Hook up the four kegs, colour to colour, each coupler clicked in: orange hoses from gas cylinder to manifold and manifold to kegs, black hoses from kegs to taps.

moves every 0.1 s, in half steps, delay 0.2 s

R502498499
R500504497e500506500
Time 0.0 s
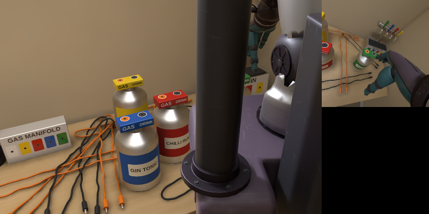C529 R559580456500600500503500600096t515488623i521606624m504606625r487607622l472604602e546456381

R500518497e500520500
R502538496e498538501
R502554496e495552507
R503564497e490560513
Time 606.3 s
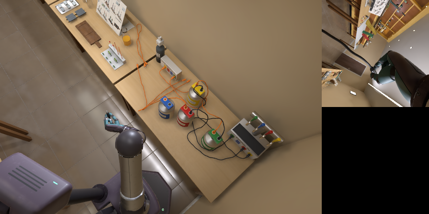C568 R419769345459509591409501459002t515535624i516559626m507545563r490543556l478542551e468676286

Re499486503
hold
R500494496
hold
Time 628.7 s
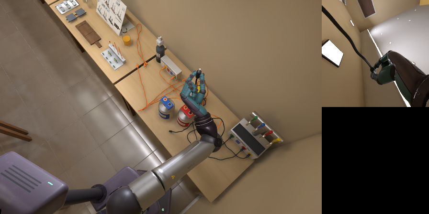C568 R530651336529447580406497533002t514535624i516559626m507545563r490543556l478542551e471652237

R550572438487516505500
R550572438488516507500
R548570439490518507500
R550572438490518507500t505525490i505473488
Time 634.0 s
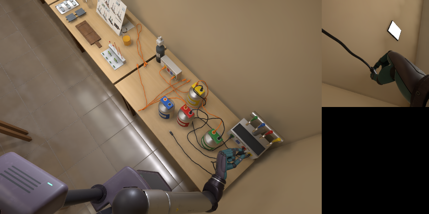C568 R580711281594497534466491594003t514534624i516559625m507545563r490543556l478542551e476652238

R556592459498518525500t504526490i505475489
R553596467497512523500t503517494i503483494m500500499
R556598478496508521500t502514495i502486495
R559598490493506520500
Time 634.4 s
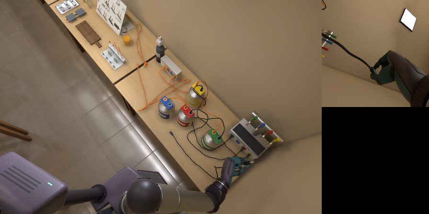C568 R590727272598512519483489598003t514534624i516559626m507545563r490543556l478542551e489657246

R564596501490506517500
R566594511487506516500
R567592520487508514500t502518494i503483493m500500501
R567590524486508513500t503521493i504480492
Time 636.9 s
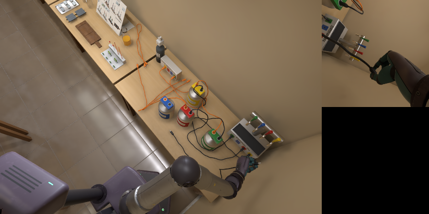C568 R616766277594534506492503600003t515533625i516559626m507545562r490543556l478542551e517677262

B540501501
B536502501
B523501501
Rt501516495m500500501
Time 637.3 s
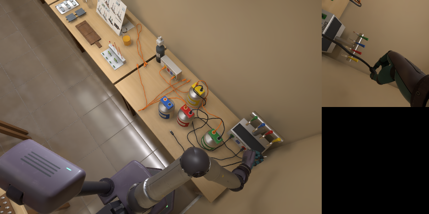C568 R627766287594534506492503600003t515533625i516559626m507545562r490543556l478542551e526677270

hold
hold
hold
hold
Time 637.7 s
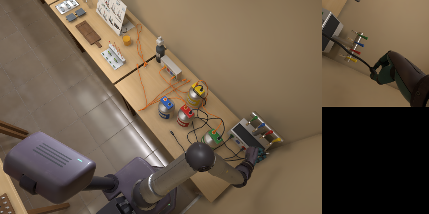C568 R628765289594534507492503600003t514534625i516559626m507545563r490543556l478542551e529676274

hold
hold
hold
hold
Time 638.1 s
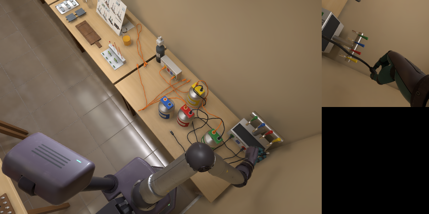C568 R629766290594534507492503600003t514534625i516559626m507545563r490543556l478542551e530677274

hold
hold
hold
R497504499
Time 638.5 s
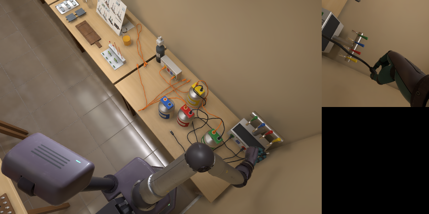C568 R629766289594534507492503600003t514534625i516559626m507545563r490543556l478542551e530677274

R497514499e500516500
R497530499e500532500
R499546498e500548500
R498558496e505558502
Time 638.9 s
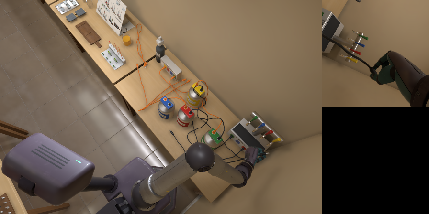C568 R629767289594534507492503600003t514534625i516559626m507545563r490543556l478542551e530677274

R498562496e506562504
R499560498e505560502
R497556499e503558501
R497554499e500556500
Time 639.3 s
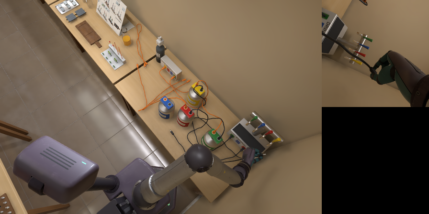C568 R629777289594534506492503600003t514534625i516559626m507545563r490543556l478542551e530686274

R497554499e500556500
R499554498e500556500
R499554498e500558500
R499556498e500558500
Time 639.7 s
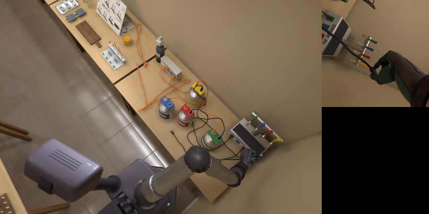C568 R629786289594534507492503600003t514534625i516559626m507545563r490543556l478542551e531695274

R497556499e500558500
R497556499e501558502
R497554499e501556502
R499548498e497552499
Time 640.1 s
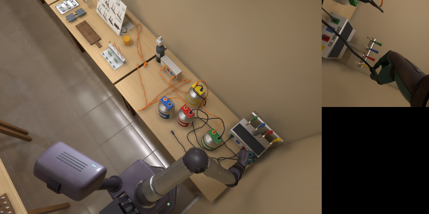C568 R629796289594534507492503600003t514534625i516559626m507545563r490543556l478542551e531706274

R499536498e492544497
hold
hold
hold
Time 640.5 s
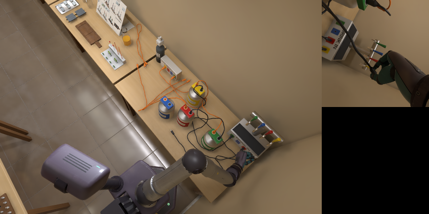C568 R629803289594534507492503600003t514534625i516559626m507545563r490543556l478542551e530713274

hold
R495520509500494506500
R493540518499486513500
R490566533498476525500
R490584543494466533500
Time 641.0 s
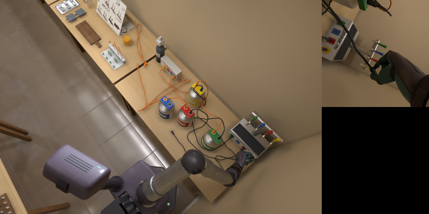C568 R629803290593535507491503600003t514534625i516559626m507545563r490543556l478542551e530714274

R489602550492460538500
R489612557489458541500
R490622559487458542500
R494626557485458541500t502519493i503483494
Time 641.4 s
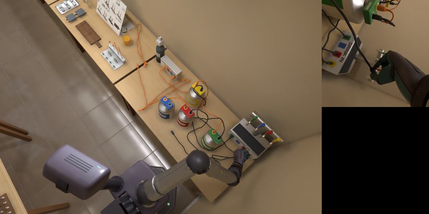C568 R627816297585549521475503597003t514534625i516559626m507545563r490543556l478542551e537721274

R497632555485460537500t502517494i503485495
R502636556484464533500t502520492i503482493
R509642553486468528500t502517494i502483494
R515642550486474523500t502516495i502484494
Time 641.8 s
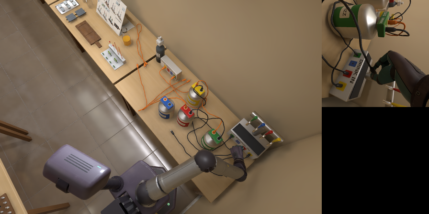C568 R626840308562570535450501587003t514535624i517560626m507545563r490543556l478542551e549742278

R518634542489480515500t503518494i503481493
R520618537493488509500t503521492i503478491
R521592528t503524490i503475489
R517568521t504527489i504473488
